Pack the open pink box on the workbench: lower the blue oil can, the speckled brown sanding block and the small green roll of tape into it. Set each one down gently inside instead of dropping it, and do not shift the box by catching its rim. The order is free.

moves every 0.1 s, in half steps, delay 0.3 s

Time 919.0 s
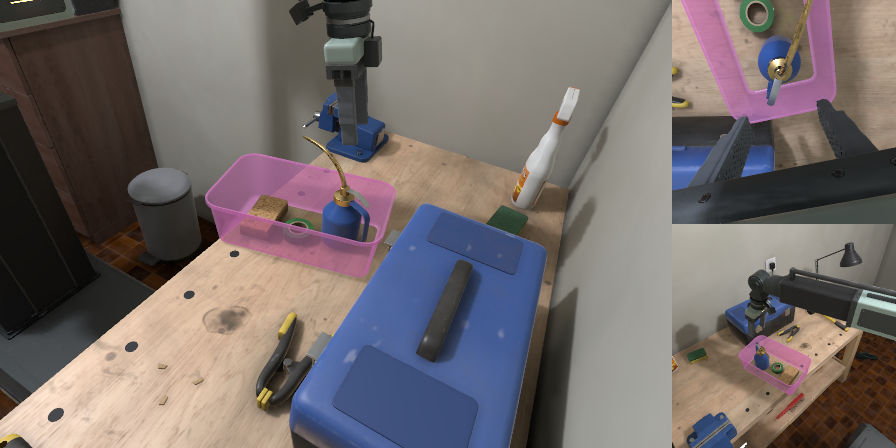C540 R515580403517598495528500596068e479514411

done
